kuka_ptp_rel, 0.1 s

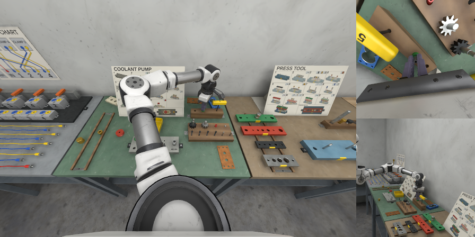R joints -29 102 98 90 77 82 61, 775 -155 74, 0 0 -100, -86 51 0, 10. Torso joints 637. Base. Head 0 49. Camera 248 0 576, 66 0 -75, 0 -100 0

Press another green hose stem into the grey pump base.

GRIP(0.0)
